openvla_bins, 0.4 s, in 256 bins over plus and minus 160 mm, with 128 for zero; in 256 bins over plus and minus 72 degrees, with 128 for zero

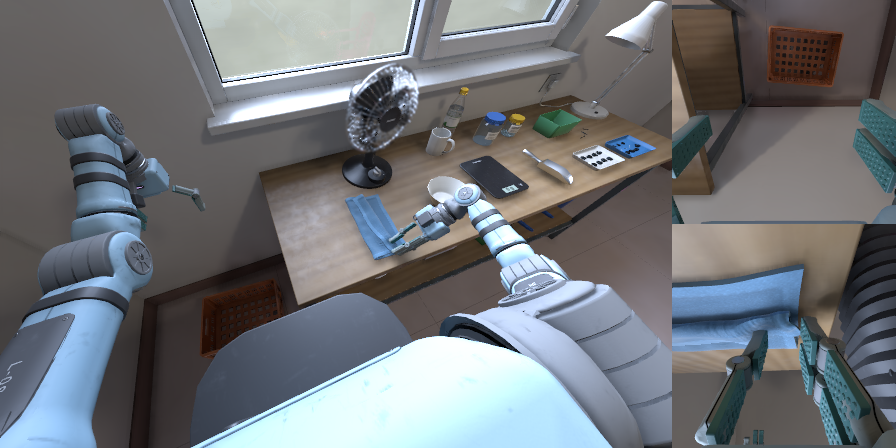R 190 63 689, -67 56 48, 23 78 -58, 30. L -396 -19 549, 0 60 80, -93 30 -22, 120. Camera 630, 0 -59 -80

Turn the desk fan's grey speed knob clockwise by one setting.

97 89 132 129 135 129 63 128 128 128 128 128 128 255
